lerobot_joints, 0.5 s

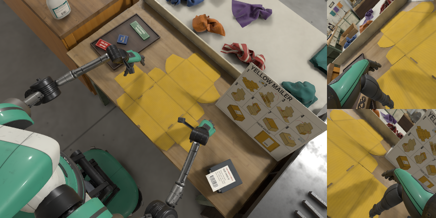R joints 45 31 -37 75 36 -68 18, 611 -229 52, -11 -1 -99, 99 9 -11, 96, tips 15 -12 123, 21 106 124, 4 106 125, -13 107 122, -28 104 102. L joints 42 28 -29 76 32 -71 14, 613 241 57, -10 1 -99, -99 7 10, 96, tips 15 12 123, 21 -106 124, 4 -106 125, -13 -107 122, -28 -104 102. Torso joints 311. Base. Camera 243 -272 1183, 27 21 -94, 71 -70 5
{"right_j1.pos": 45.3, "right_j2.pos": 30.8, "right_j3.pos": -37.0, "right_j4.pos": 75.4, "right_j5.pos": 36.4, "right_j6.pos": -68.1, "right_j7.pos": 18.2, "right_grip.pos": 100, "right_thumb_x.pos": 15.0, "right_thumb_y.pos": -12.1, "right_thumb_z.pos": 123.1, "right_index_x.pos": 21.1, "right_index_y.pos": 105.7, "right_index_z.pos": 124.2, "right_middle_x.pos": 4.0, "right_middle_y.pos": 106.3, "right_middle_z.pos": 125.3, "right_ring_x.pos": -12.5, "right_ring_y.pos": 106.7, "right_ring_z.pos": 121.6, "right_little_x.pos": -28.1, "right_little_y.pos": 104.4, "right_little_z.pos": 102.2, "left_j1.pos": 42.3, "left_j2.pos": 27.9, "left_j3.pos": -29.1, "left_j4.pos": 75.7, "left_j5.pos": 32.1, "left_j6.pos": -70.6, "left_j7.pos": 14.2, "left_grip.pos": 100, "left_thumb_x.pos": 15.0, "left_thumb_y.pos": 12.0, "left_thumb_z.pos": 123.1, "left_index_x.pos": 21.1, "left_index_y.pos": -105.7, "left_index_z.pos": 124.2, "left_middle_x.pos": 4.0, "left_middle_y.pos": -106.2, "left_middle_z.pos": 125.3, "left_ring_x.pos": -12.6, "left_ring_y.pos": -106.9, "left_ring_z.pos": 121.5, "left_little_x.pos": -28.2, "left_little_y.pos": -104.4, "left_little_z.pos": 102.2, "t1.pos": 310.8, "forward.pos": 0.0, "left.pos": 0.0, "turn_left.pos": 0.0}

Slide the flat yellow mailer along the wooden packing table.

{"right_j1.pos": 43.4, "right_j2.pos": 29.6, "right_j3.pos": -37.7, "right_j4.pos": 72.1, "right_j5.pos": 35.2, "right_j6.pos": -63.8, "right_j7.pos": 17.6, "right_grip.pos": 100, "right_thumb_x.pos": 14.9, "right_thumb_y.pos": -12.0, "right_thumb_z.pos": 123.1, "right_index_x.pos": 21.1, "right_index_y.pos": 105.6, "right_index_z.pos": 124.3, "right_middle_x.pos": 3.9, "right_middle_y.pos": 106.3, "right_middle_z.pos": 125.3, "right_ring_x.pos": -12.6, "right_ring_y.pos": 106.7, "right_ring_z.pos": 121.6, "right_little_x.pos": -28.2, "right_little_y.pos": 104.3, "right_little_z.pos": 102.2, "left_j1.pos": 40.3, "left_j2.pos": 26.9, "left_j3.pos": -29.7, "left_j4.pos": 72.5, "left_j5.pos": 31.0, "left_j6.pos": -66.0, "left_j7.pos": 13.6, "left_grip.pos": 100, "left_thumb_x.pos": 15.0, "left_thumb_y.pos": 12.0, "left_thumb_z.pos": 123.1, "left_index_x.pos": 21.1, "left_index_y.pos": -105.7, "left_index_z.pos": 124.2, "left_middle_x.pos": 3.9, "left_middle_y.pos": -106.2, "left_middle_z.pos": 125.3, "left_ring_x.pos": -12.6, "left_ring_y.pos": -106.9, "left_ring_z.pos": 121.5, "left_little_x.pos": -28.2, "left_little_y.pos": -104.4, "left_little_z.pos": 102.2, "t1.pos": 310.8, "forward.pos": 0.0, "left.pos": 0.1, "turn_left.pos": 0.0}
